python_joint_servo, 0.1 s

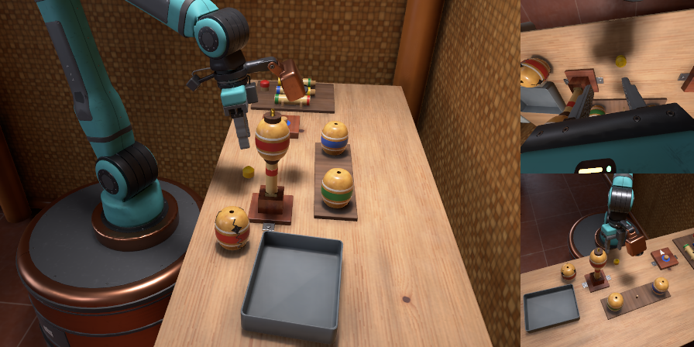R joints 42 -21 127 0 61 -34, 373 -280 120, 16 -15 -98, 14 98 -12, 52. Camera 280 -1140 616, 12 82 -56, 99 -15 0
arm.servo_j([0.730, -0.363, 2.223, -0.002, 1.063, -0.596])
arm.gripper.move(0.052)

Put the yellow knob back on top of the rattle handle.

arm.servo_j([0.700, -0.304, 2.233, 0.001, 1.131, -0.717])
